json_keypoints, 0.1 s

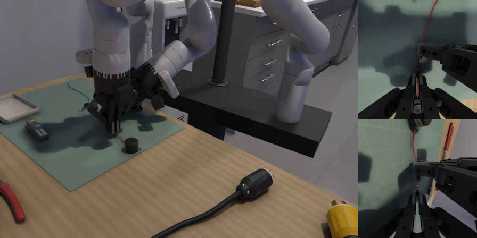R 617 14 36, 75 -37 -54, 55 -8 83, 5. L 658 64 37, -8 -9 -99, -96 26 5, 4. Camera 1126 512 418, -75 -44 -49, -54 84 7
{"right": {"points": [526.4, 59.1, 100.9, 610.0, 15.4, 25.8, 623.6, 13.3, 46.2]}, "left": {"points": [667.4, 75.3, 156.0, 646.4, 67.2, 37.5, 670.0, 60.9, 36.3]}}

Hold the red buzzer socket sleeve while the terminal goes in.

{"right": {"points": [527.0, 60.2, 101.1, 612.1, 16.5, 28.0, 623.2, 14.9, 44.6]}, "left": {"points": [667.6, 76.4, 157.2, 646.9, 66.8, 39.0, 665.7, 60.1, 37.9]}}
